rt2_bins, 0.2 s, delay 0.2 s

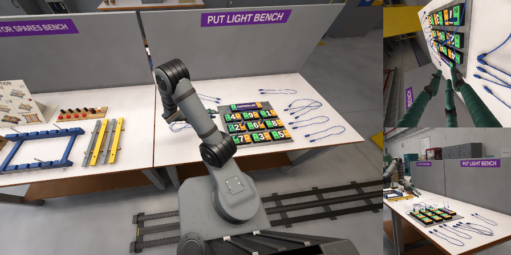R 528 -53 159, 31 -84 -45, -55 23 -80, 29. Base. Head -8 55. Camera 11 160 783, 57 -8 -82, -14 -99 0

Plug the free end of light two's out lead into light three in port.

0 129 130 126 123 138 147 198 128 128 128 128 128
